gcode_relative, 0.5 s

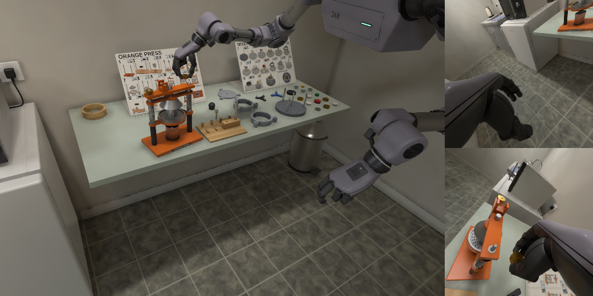R 449 -438 1046, 0 -1 -100, 99 -10 0, 20, tips 15 27 124, 22 62 126, 5 62 125, -12 42 56, -28 40 51. L 200 256 947, -14 -15 -98, -99 10 12, 59, tips 15 -9 124, 24 -84 125, 5 -84 126, -11 -40 66, -27 -37 60. Base. Camera 713 649 1479, -31 -75 -58, -94 35 6

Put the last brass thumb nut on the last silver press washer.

T1 G91 G1 X-2.7 Y48.4 Z17.4 A0.3 B-0.9 C9.3 S5.5
